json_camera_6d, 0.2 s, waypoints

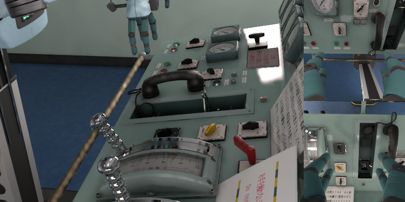R -20 -170 1243, 15 88 45, 20 -47 86, 94, tips 19 -56 132, 19 55 133, -19 55 133, -19 -55 133. L 48 -361 1519, 5 88 48, -22 47 -85, 112, tips 19 66 131, 19 -66 131, -19 -66 131, -19 66 131. Camera 1590, -6 -88 -47
{"right": {"position": [-0.020, -0.170, 1.243], "rotation": [-0.968, 0.040, 0.246, 0.198, -0.472, 0.859], "gripper": 0.094, "thumb": [0.019, -0.056, 0.132], "index": [0.019, 0.055, 0.133], "middle": [-0.019, 0.055, 0.133], "ring": [-0.019, -0.055, 0.133]}, "left": {"position": [0.048, -0.361, 1.519], "rotation": [0.974, 0.058, -0.218, -0.219, 0.475, -0.852], "gripper": 0.112, "thumb": [0.019, 0.066, 0.131], "index": [0.019, -0.066, 0.131], "middle": [-0.019, -0.066, 0.131], "ring": [-0.019, 0.066, 0.131]}}

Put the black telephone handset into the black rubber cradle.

{"right": {"position": [0.001, -0.177, 1.316], "rotation": [-0.952, 0.143, 0.270, 0.173, -0.474, 0.863], "gripper": 0.091, "thumb": [0.019, -0.058, 0.131], "index": [0.019, 0.058, 0.132], "middle": [-0.019, 0.058, 0.132], "ring": [-0.019, -0.058, 0.132]}, "left": {"position": [0.050, -0.366, 1.529], "rotation": [0.974, 0.057, -0.217, -0.218, 0.475, -0.853], "gripper": 0.112, "thumb": [0.019, 0.066, 0.131], "index": [0.019, -0.066, 0.131], "middle": [-0.019, -0.066, 0.131], "ring": [-0.019, 0.066, 0.131]}}
